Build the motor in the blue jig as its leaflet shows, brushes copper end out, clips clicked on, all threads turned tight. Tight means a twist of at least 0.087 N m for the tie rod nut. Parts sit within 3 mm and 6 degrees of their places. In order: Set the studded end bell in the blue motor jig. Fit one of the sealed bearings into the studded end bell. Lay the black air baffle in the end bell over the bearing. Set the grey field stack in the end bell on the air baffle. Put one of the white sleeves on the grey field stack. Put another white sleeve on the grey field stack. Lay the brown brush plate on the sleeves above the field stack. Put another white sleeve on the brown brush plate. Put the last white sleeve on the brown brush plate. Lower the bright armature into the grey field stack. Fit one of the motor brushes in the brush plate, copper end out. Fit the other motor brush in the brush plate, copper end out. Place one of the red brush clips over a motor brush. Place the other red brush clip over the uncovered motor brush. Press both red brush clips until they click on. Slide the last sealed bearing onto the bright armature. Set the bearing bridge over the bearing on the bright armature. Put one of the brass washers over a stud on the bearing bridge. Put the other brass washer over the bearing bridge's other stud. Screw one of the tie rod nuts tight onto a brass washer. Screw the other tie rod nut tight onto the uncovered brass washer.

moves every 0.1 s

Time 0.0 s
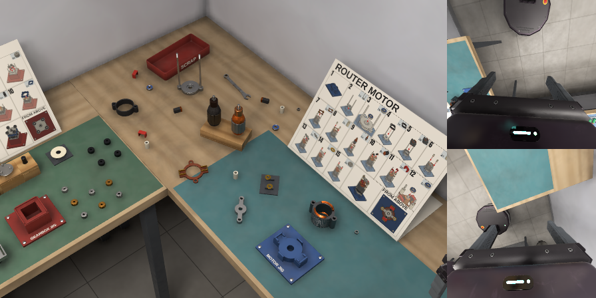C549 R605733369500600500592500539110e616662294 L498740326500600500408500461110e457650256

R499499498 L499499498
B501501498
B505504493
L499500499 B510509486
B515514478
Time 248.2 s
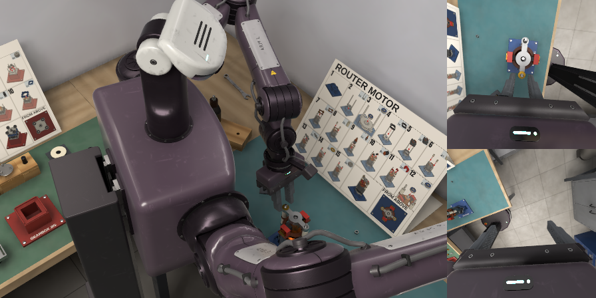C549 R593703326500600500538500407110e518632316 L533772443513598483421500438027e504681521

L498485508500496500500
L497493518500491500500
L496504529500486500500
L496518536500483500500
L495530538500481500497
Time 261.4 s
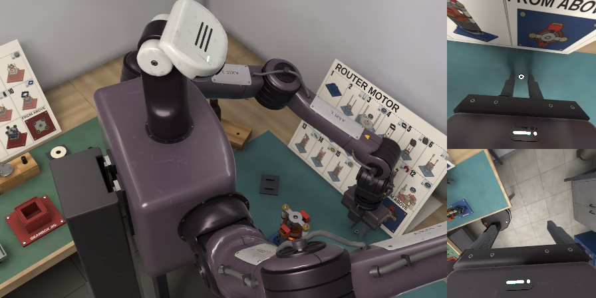C549 R593703326500600500538500407110e517632316 L585812449500600500565500424027e526711482

L498505501500497500473
L498502500
hold
hold
hold
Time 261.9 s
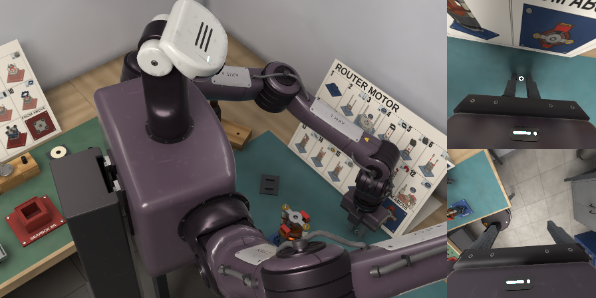C549 R593703326500600500538500407110e517632316 L585814449500600500567500425013e526712481

hold
hold
hold
L498495501
L497489500500499500500
L494482499499494500500
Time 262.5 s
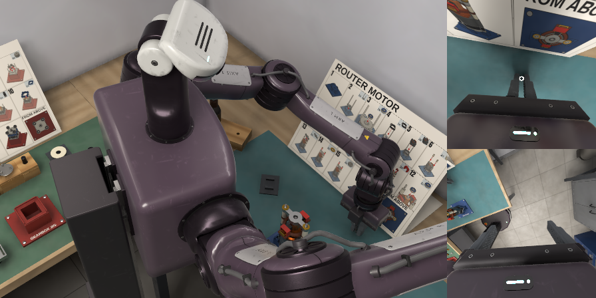C549 R593703326500600500538500407110e517632316 L585812449500600500567500426009e526711482

L490477498499487500500
L485473498500479500500e497490517
L479473496500472500500e495491519
L476473495500467500500e496489517
L476474494500465501500e498482513
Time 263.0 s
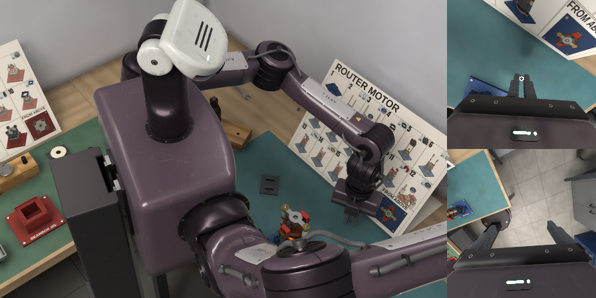C549 R593703326500600500538500407110e517632316 L577798447501600500592499461009e523706494

L476473494500465501500e499476511
L475474494500465500500e499472511
L475474494499464500500e498470510
Re504499502 L475474495499464501500e498470507
L475473495500464501500e498468503
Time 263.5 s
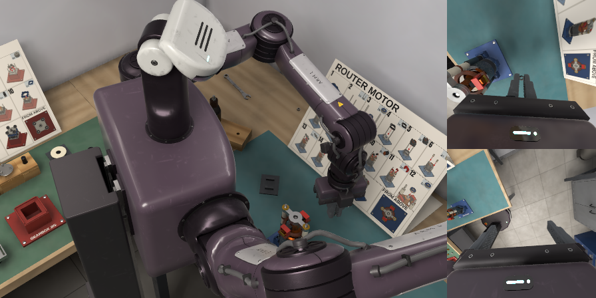C549 R593703326500600500538500407110e517632316 L564784444501600499596499527009e522690501

L475474494500464501500e497468502
L476473494499464501500e495468502
L476474494499465501500e494470501
L477475495500467500500e494472500
L479478495500470500500e494478501
